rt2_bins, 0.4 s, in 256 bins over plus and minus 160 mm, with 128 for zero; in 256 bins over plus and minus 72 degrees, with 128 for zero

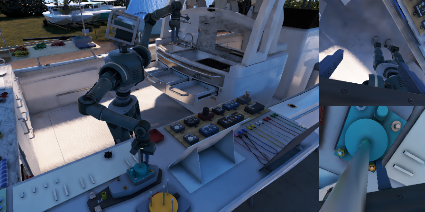R 377 -554 89, 0 0 -100, -100 -4 0, 18. L 312 276 536, 0 0 -100, 0 -100 0, 110. Base. Camera 689 -1257 865, -27 82 -51, 95 31 0

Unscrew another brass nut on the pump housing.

0 128 128 128 128 128 84 255 128 128 128 128 128 128 0 128 128 128
